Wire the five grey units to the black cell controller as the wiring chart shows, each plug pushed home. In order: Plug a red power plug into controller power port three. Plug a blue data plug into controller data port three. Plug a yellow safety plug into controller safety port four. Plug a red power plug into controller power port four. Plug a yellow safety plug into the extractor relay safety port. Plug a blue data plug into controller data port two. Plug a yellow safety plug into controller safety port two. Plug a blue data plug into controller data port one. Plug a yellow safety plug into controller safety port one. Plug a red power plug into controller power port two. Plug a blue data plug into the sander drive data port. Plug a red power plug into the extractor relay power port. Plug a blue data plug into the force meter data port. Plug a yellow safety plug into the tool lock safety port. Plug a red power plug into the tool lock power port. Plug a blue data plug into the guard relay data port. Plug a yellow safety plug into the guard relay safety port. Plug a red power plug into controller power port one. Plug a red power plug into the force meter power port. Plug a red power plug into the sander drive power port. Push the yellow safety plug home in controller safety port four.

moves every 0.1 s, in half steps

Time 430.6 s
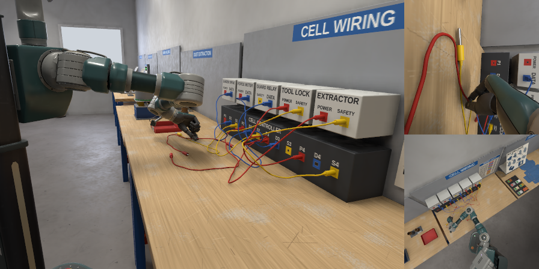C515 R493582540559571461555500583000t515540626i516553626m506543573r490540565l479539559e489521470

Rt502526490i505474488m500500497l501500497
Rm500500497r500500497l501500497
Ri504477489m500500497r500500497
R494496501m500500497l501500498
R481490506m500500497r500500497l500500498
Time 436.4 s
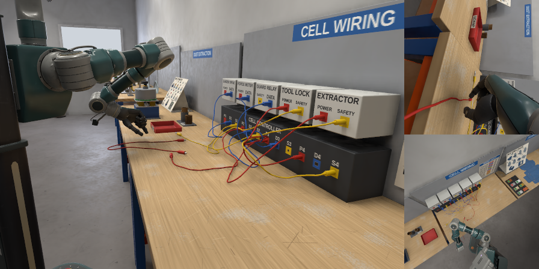C515 R435574532572566478530499595012t515528624i515566626m506544574r490540566l479539560e457489514

R534474516498444490500e536452456
R534482516500440488500e541460451
R531488514501438485500e546470446
R529490514501440485500e581506416
R529492512502442487500e620548369
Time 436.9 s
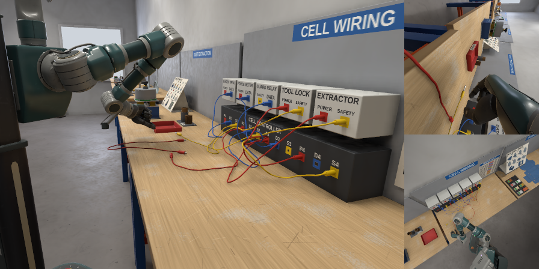C515 R445568538580557521475500597012t515528624i515566626m506544574r490540566l479539560e470481499

R533494510504442489500e624564330
R533494512507442493500e601562306
R531492514505442495500e569550300
R531490514502442498500e537544311
R534492516498444502500e514534340
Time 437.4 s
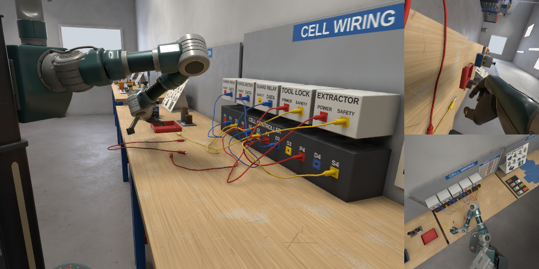C515 R453566543561550561429500571012t515528624i515566626m506544574r490540566l479539560e493495452

R536492517495444505500e500522382
R537490519493442506500
R539486521491440508500
R544488524487440507500
R546490525486438503500e506526527
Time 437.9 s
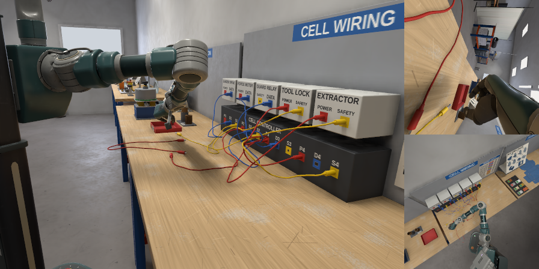C515 R462564549519557580403500523012t515528624i515566626m506544574r490540566l479539560e493499435

R545492532488438502500e507526556
R546500534492440502500
R534516538496454503500
R522536536498472502500
R509530525500488500500
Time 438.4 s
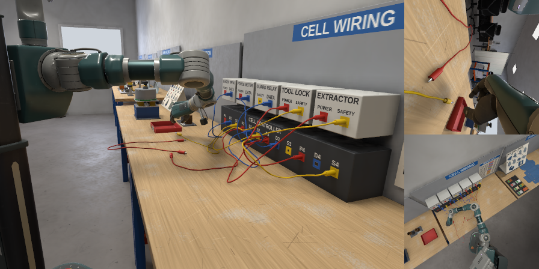C515 R472568557481562576403498477012t515528624i515566626m506544574r490540566l479539560e493504455

R500510508
hold
R498498498
R498500502
R497520507
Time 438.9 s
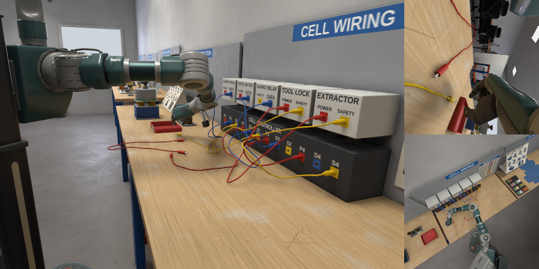C515 R472570558480562576403499476012t515528624i515566626m506544574r490540566l479539560e493505457

R496542511500498498500
R496554511
R497552507
R498542502
R498530500
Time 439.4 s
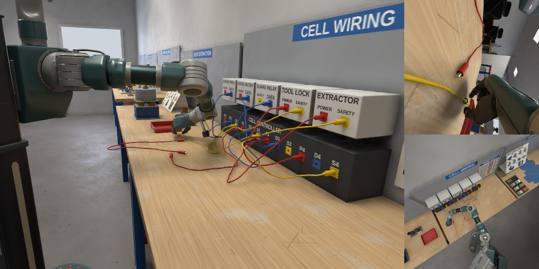C515 R472583561480562576403499475012t515528624i515566626m506544574r490540566l479539560e492511463

R498516498
hold
hold
Rt501500500
R498504498
hold
Rt502500501
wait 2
Rt502503500i501497500
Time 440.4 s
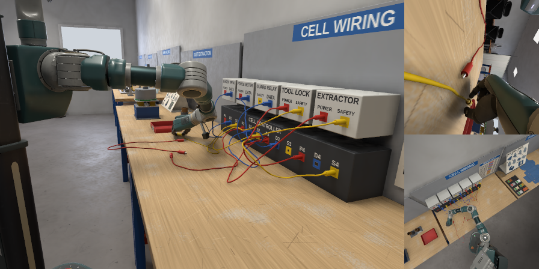C515 R472583561480562576403499475012t514528625i515566625m506544574r490540566l479539560e492512464

Rt501507500i501495500
hold
Rt501507500i501494500
R500506498t501507500i501493500
Rt501506499i501492499
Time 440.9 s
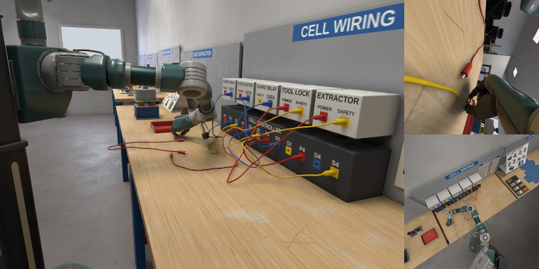C515 R472583561479562576403499475004t514535625i515564627m506544574r490540566l479539560e492512464

Rt501503499i501495499
Rt502513495i503483494m500500498r500500498l500500498
Rt503523490i505473489m500500497r500500497
Rt504530486i507466483l501500497
Rt504528487m500500497r500500497l501501497
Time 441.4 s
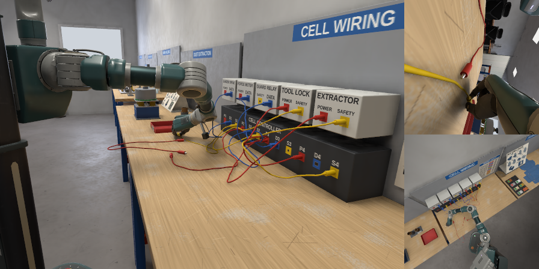C515 R472583561479561576403499475000t515540624i515562626m506544572r490540564l479539558e492512464

Rt503527487i507467484m500500497r500500497
Rm500500497l501500498
Rm500500497r500500497l500500498
hold
R502498498m500500497r500501497l500500498
R502464498500506498500e505476483
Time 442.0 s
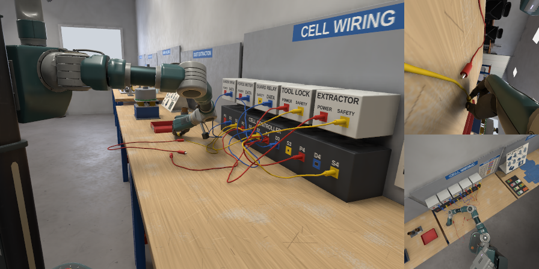C515 R472583561479562576403499475000t515539624i515562626m507544567r490540559l479540554e492512464

R499422496500512498500m500500497r500501498l500501498e509456465
R496384491500524498500t502520492i505473489m500500497r500501498e508442439
R501372484500534500500t500512496i503481493
R517380462500542500500t500511496i503482494m500501498r500501499l500501499
R533396440500544500500
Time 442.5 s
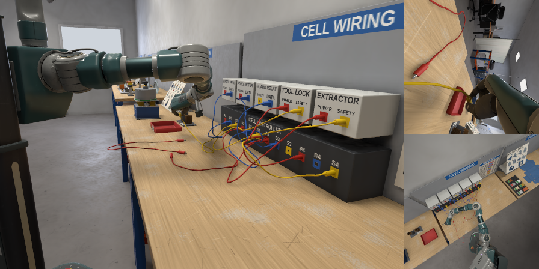C515 R475556557500562578400500500000t515538624i515561626m507545563r490542557l478541552e493499445

R546424417502548502500r499501499l500501499
R555450401502550502500t501514495i503484494r499501499
R560466396500552502500e462572363
R560472396500554500500t502517494i504481493r500501500e449576380
R560474396498554500500t502520492i503478491e442566394
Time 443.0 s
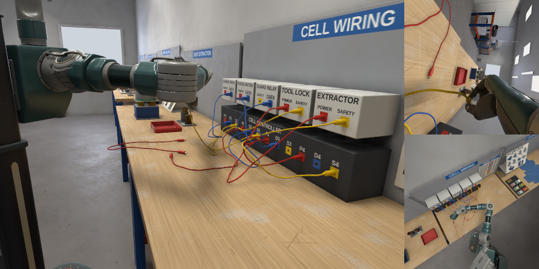C515 R491541531536561571411499546001t515537624i517561626m507546562r490543556l478542551e484512408

R562474395498554500500t503523490i504475489e439554410
R567472397500554500500t503526489i504473488e437546421
R569472400500552500500t504528487i506470486e442536436
R580474410498550500500t504529486i507469484e456524456
R592476430498548500500i505469484e480510482
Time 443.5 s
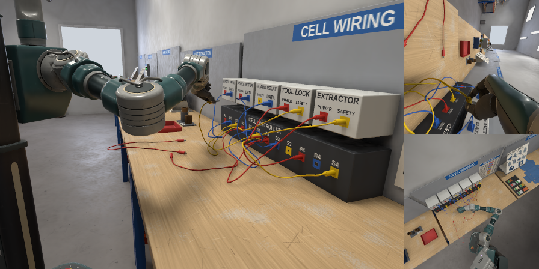C515 R512534502565561545444499583000t515538624i516560626m507545562r490543556l478542551e469523389

R609482472500544500500e515484513
R617492513500538500500e543468540
R605502534498524498500
R582506534498512498500
R543506520
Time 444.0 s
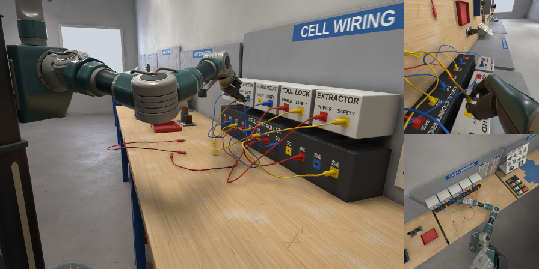C515 R540533502575562524469499595000t515538624i516560626m507545562r490543556l478542551e477517397

R512500508
Rt503526489i505472487
R496498501500500498500t502518493i503479492r500500499
Rt501513496i502484495
Rt502513496
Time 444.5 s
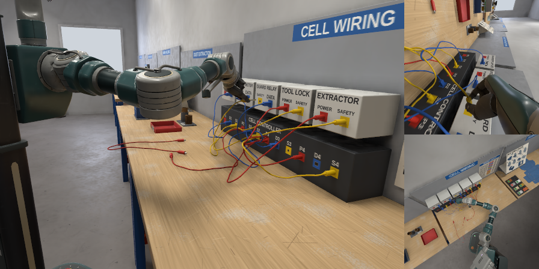C515 R542533503575561524470500595001t515538624i515561626m507545562r490543555l478542551e478516398

hold
Rt502514495i503484494
hold
R500500500500502502500
R504502501498506502500
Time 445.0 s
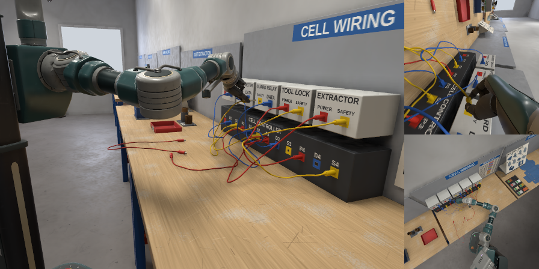C515 R542533503575562524470499595001t515537624i516560626m507545562r490543555l478542550e478516398

R506502501498506502500
R504502501498506502500
R504500501498504502500
R502500502500504502500
R504500501
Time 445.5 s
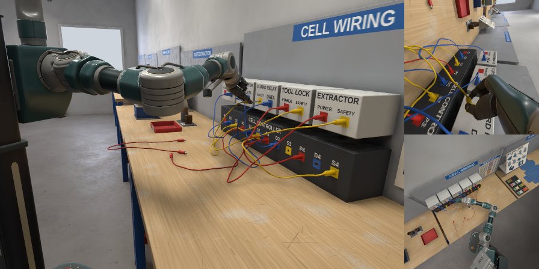C515 R544534503575564519475500597001t515537624i516560626m507545562r490543555l478542550e479515400

R504500501
R504498501
R505498503
R505498503
R504498501
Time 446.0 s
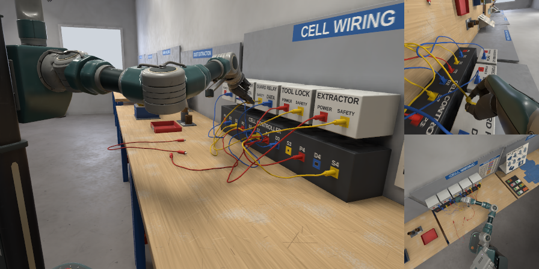C515 R547534504575564519476500597001t515537624i516560626m507545562r490543555l478542550e480514401

hold
R498498500
hold
hold
hold
R498496498498500502500
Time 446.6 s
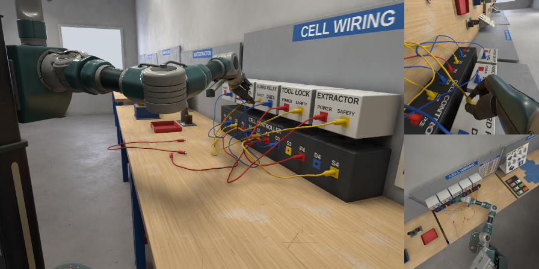C515 R547534504575564519476500597001t515537624i516560626m507545562r490543555l478542550e480514401

R498496498497500505500
R502496500
R505498503
R507498503
R507498503
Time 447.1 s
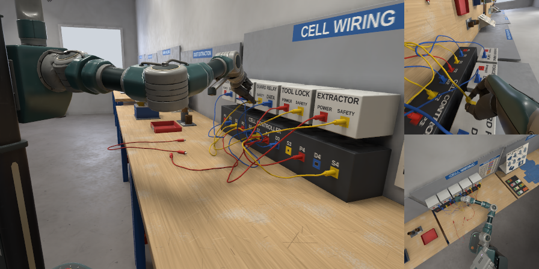C515 R548534504573566518476500597001t516537624i516560626m507545562r490543555l478542550e481513403

R509498502t501516495i503483494
R511500504t501519493i503480492
R511500504500502500500t501522491i503477490
R511500502t501525489i503474488
R511500502t502527488i503472487
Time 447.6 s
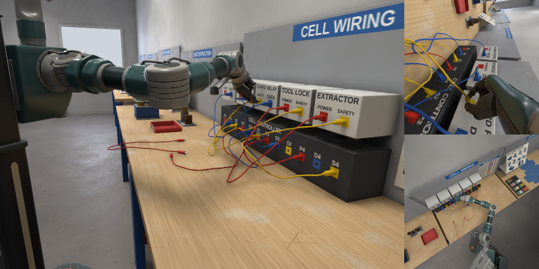C515 R551534505573566518476500597000t517538624i522560626m507545562r490543555l478542550e482512404

R511504504t502529487i500468484
R515502505
R517500505i505469484
R517502505t503529486
R515502503
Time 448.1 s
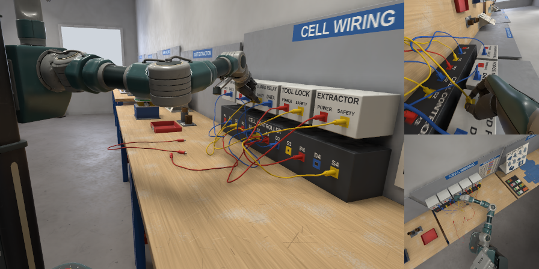C515 R553534506573566518476500597000t516537624i516560625m507545562r490543555l478542550e483511406

R511500502
R508500500
hold
hold
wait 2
R508502500e502490500
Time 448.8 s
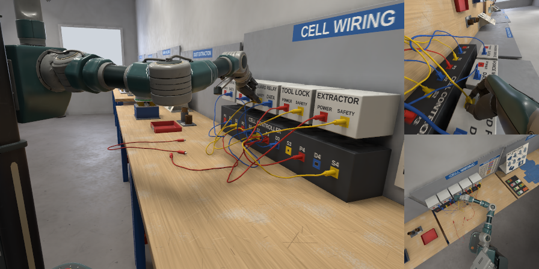C515 R553534506573566518476500597000t516537624i516560625m507545562r490543555l478542550e484511406

Re502484498
hold
hold
R508502500
R508504500
hold
hold
R508504500
hold
hold
R508506500500502500500
hold
hold
R508506498
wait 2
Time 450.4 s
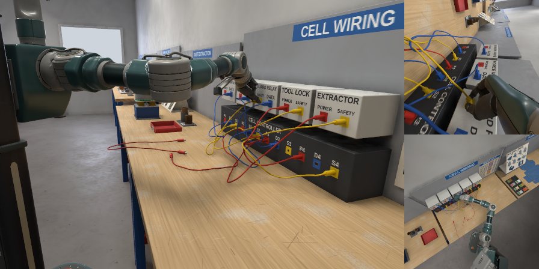C515 R553534506573566518476500597000t515538624i516560625m507545562r490543555l478542550e483509406

hold
R510506498
R510506498500502500500
hold
R509506496
hold
hold
hold
R509506496
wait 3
R505506493t503526489i505471487
R500506492t501512496i502486496
Rt500499500i500499500e494432493
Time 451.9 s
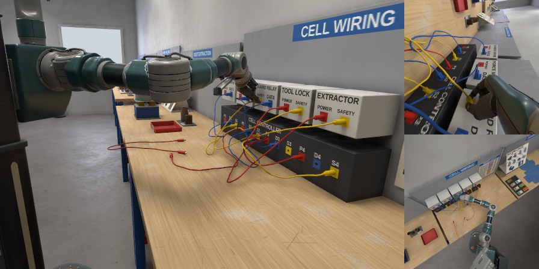C515 R553534505573566519476499597000t515538624i516561626m507545562r490543555l478542550e483509405

R501504494i500500499e487334507
Rt500497500i500500499e471238559
R493494504t500496500i500497499
R472446522t500495500i500498499
R454426534
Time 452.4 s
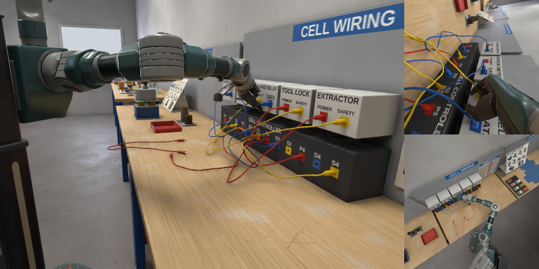C515 R554539497571569517479497598012t515535624i516577627m507546563r490543555l478542550e478495399

R432412545i500486498
R404406550498490488500t500497500i500480497
R383412585507474486500i500477497
R384432613520460486500t500499500i499476495
R408478609523458493500t500498501i499496500m500499504r500499504l500499503
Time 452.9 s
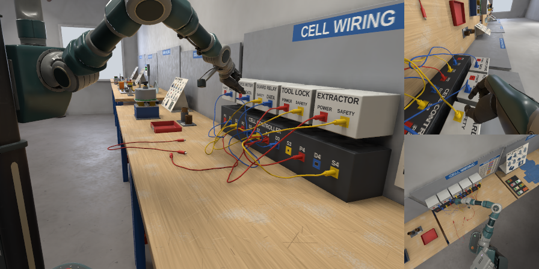C515 R535524510573561530465497593006t515532623i517559624m507546562r490543555l478542550e472466406

R425488601525460495500i498504502
R414482597527462494500i498507502m500499508r500498507l501498506
R402474589530464496500t500499500m500500505r500499504l501499503
R399474584532468498500m499501504r500500502
R404478579533474499500m499500502r500500502l501499503
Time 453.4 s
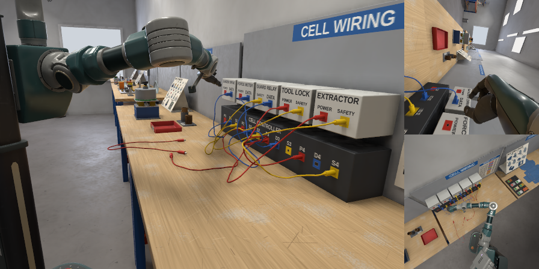C515 R511519537559546567435477573010t515530624i515564625m507544570r490541562l478540556e483491408

R432484555525484501500m500500502
R463490528515494501500m500500502r500500502
R477494517509498502500m500500502r500500502l500500502
R478496515507500503500
R479496517507498503500
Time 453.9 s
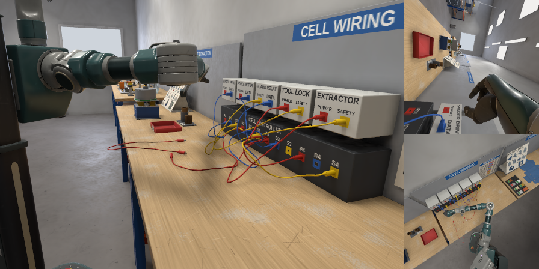C515 R501517545553537577431466564010t515530624i515565625m506544573r490541565l479539559e486501412

R479496517506498501500m500499501r500499501
R480494514506500501500
R478496515506500501500m500500501
R478496515507500503500
R482496514507500503500
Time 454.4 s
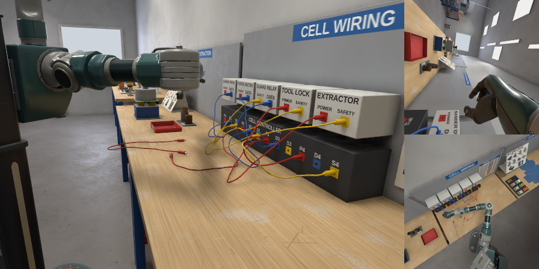C515 R496516549551533579431461561010t515530624i515565625m506543574r490540566l479539560e487503415

R484496511506500501500e501528506
R480498514506500501500e503546505
R466504523511506506500e507560523
R450522537517518513500
R446552537510528518500
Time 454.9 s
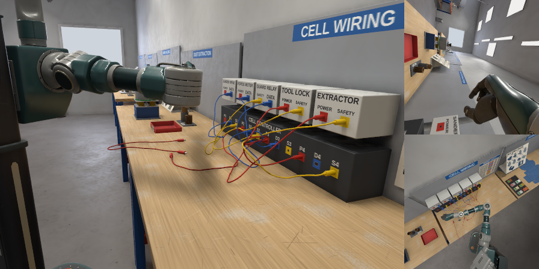C515 R489518554554528579437451560010t515530624i515565625m506544574r490540566l479539560e489516420

R455586519493538518500
R466610495477542515500
R472618473465540509500
R471616457456534505500
R467612448452528504500
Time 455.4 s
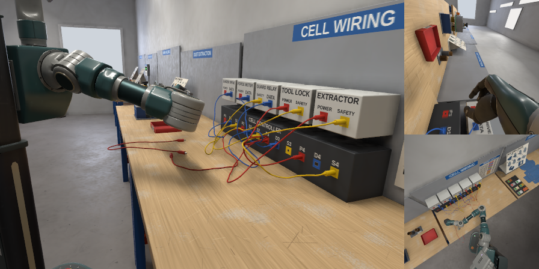C515 R481547551573548548468462587010t515530624i515565625m506544574r490540566l479539560e488533432

R465604440449522502500
R461598430445516499500
R467576437453512497500
R483538467475506499500
hold
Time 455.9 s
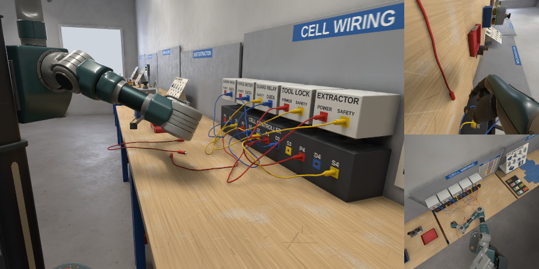C515 R474570535578561516480500598010t515530624i515565625m506544574r490540566l479539560e486540436

hold
hold
hold
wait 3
R496498499
R494500501
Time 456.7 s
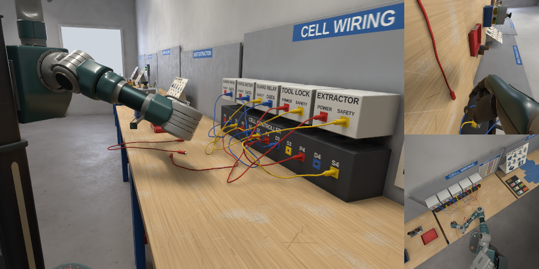C515 R474570535578561515481500598010t515530624i515565625m506544574r490540566l479539560e486540436

R490502502
R490502502
hold
hold
hold
R503520504
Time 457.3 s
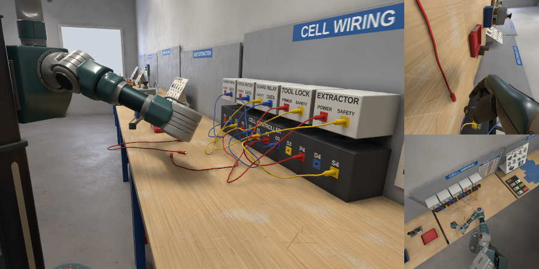C515 R473570536578561515481500598010t515530624i515565625m506544574r490540566l479539560e486541437

R507544507
R505552505502500502500
R500546502
R498536500
R498524498
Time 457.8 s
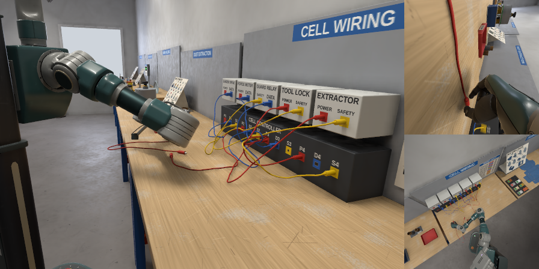C515 R474582537577562516481499598010t515530624i515565625m506544574r490540566l479539560e484545436

R498512498
hold
hold
Rt502504500i501495500
R500504498
hold
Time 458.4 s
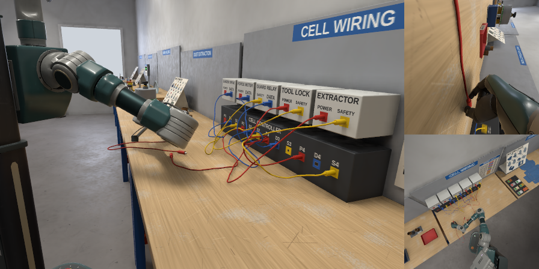C515 R474583537577561516481498598008t514531624i515564626m506544574r490540566l479539560e484545435

R500504498t501505500i501493500
hold
Rt501504500i501492499
Rt501504500i502490499
Rt501500500i501491499
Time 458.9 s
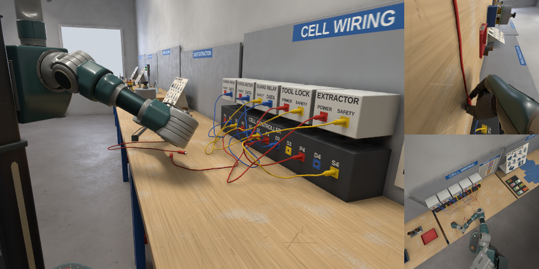C515 R474583537577561517480498598002t514535625i515561627m506544574r490540566l479539560e484545435

Rt502511496i503484494m500500499r500500499l500500499
Rt503522491i505474488m500500497r500500497l500500497
Rt504531485i507467482l501500497
Rt504530486m500500497r500500497
Rm500500497r500500497l501501497
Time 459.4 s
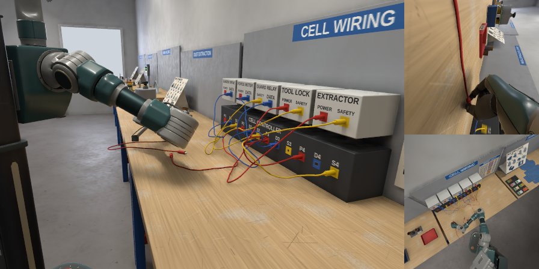C515 R474583537577561517480498598000t515537624i516558626m506544571r490540563l479539557e484545435

Rm500500497
R500500498m500500497r500500497
R506478511m500500497r500500497l500500498
R516454529498498500500
R531448561498494500500t503522491i505475489m500500497r500501497l500500498
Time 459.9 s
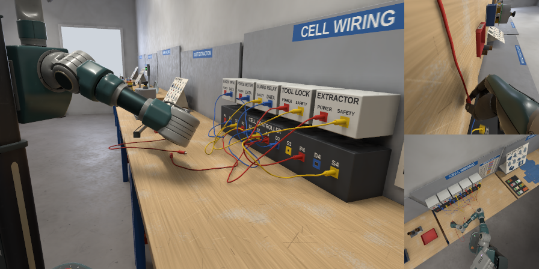C515 R476578540577562516480499598000t515537624i516558626m506544567r490540559l479540553e485544438

R546458585498492500500t502514495i503483493m500500497l500501498
R560470592500490500500t502515494i503482493
R569478588500488500500t503519493i504479492m500501497r499501499e507484545
R580482582500488500500t503522491i504477490l500501499
R585486577500488500500t503525490i504474488r500502499
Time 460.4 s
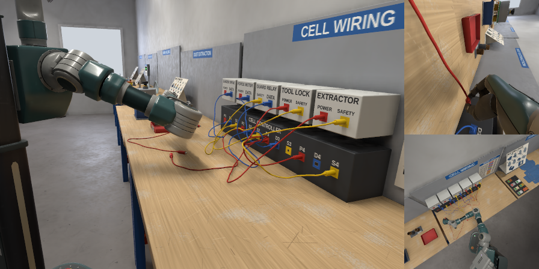C515 R494571563575562522472500596000t514536624i520557626m507545563r490541557l478541551e486542452

R590492569500490500500t504528488i501471485
R592498561500490500500t507530486i503469483
R583502546t509530486i505469484
R567504529r499501500
R538502515t510530486
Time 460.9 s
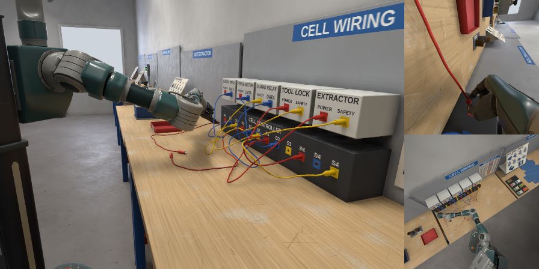C515 R517571578573563526466501594000t512537624i516557626m507545562r490543556l478542551e486538462

R511500502502500498500
Rt509527488i505473487
Rt508519493i503481492r500500499
Rt508514496i502486495
Rt507515495
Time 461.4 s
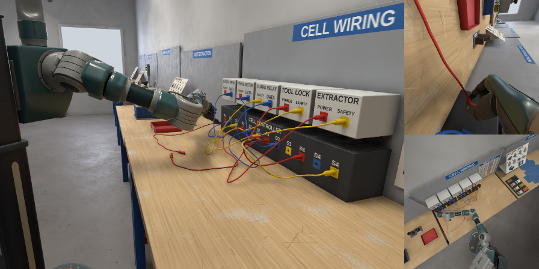C515 R518571579574562526466501594001t516536624i516557626m507545562r490543556l478542551e486538463

R500498498t503516495
R504498497
R505496497
R503496495t499515495
hold
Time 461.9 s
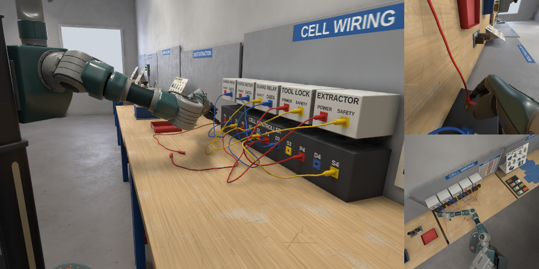C515 R520571578574562526466501594001t519536625i516558626m507545562r490543555l478542551e486538462

R498498498
hold
hold
hold
Rt499515494i503484494
R498496500502496498500
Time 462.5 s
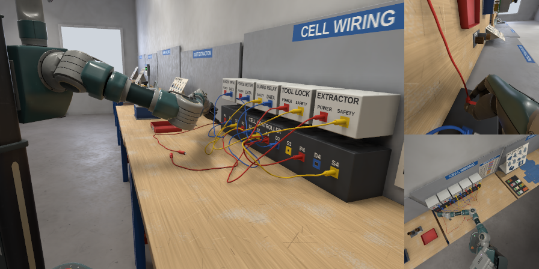C515 R520571578574562526466501594001t518536624i516558626m507545562r490543555l478542551e486538462

R498490502503488495500
R498486502502484491500
R499486504502482491500
R497488505503484493500
R498494500503492495500t499515495
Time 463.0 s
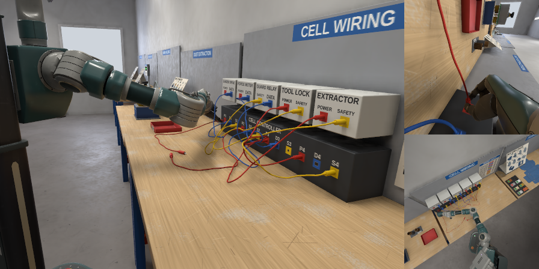C515 R520568580573557538454501589001t517536624i516558626m507545562r490543555l478542551e488535460

hold
hold
hold
hold
R498498498498502502500
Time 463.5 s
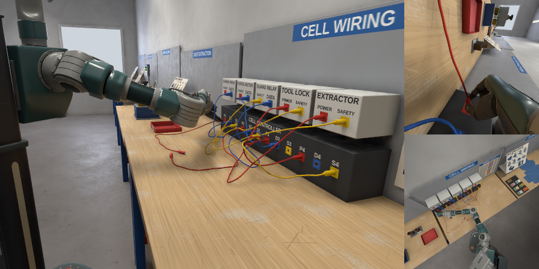C515 R520568580573556539453501588001t515536624i516558626m507545562r490543555l478542551e488535460

R496498501497504505500
R496498503497504507500
R496498503499504506500
R500498500499504504500
R502500502
